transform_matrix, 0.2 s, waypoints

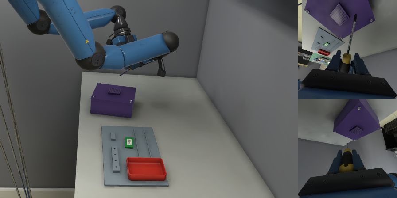R 584 -65 217, 0 77 -64, -99 -10 -13, 31. L 584 -34 204, 0 -59 -81, 100 0 0, 41. Base. Camera -376 -1256 735, 61 69 -40, 78 -62 11
right matrix: 0.164 -0.987 0.002 0.584 -0.634 -0.104 0.766 -0.065 -0.756 -0.126 -0.643 0.217; gripper: 0.031
left matrix: 0.000 1.000 0.001 0.584 0.807 0.000 -0.591 -0.034 -0.591 0.001 -0.807 0.204; gripper: 0.041
base: 0.000 0.000 0.000

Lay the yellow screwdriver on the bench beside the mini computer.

right matrix: 0.167 -0.986 0.001 0.584 -0.635 -0.107 0.765 -0.065 -0.754 -0.128 -0.644 0.218; gripper: 0.000
left matrix: -0.001 1.000 0.001 0.585 0.806 0.001 -0.592 -0.033 -0.592 0.000 -0.806 0.204; gripper: 0.001
